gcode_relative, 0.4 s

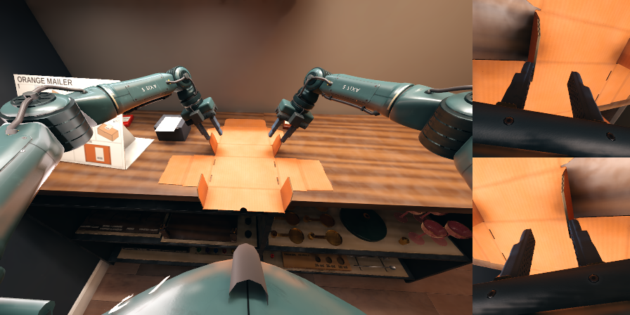R 613 -122 992, 1 40 -92, 0 -92 -40, 44. L 614 115 992, 1 -41 -91, 0 -91 41, 44. Base. Head 3 42. Camera 111 4 1330, 74 4 -67, 5 -100 0

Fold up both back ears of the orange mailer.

T1 G91 G1 X0.2 Y35.9 Z-9.6 A4.5 B-0.1 C-0.2 S43.8
T2 G91 G1 X-0.6 Y-34.8 Z-8.9 A-4.6 B0.4 C0.2 S44.0
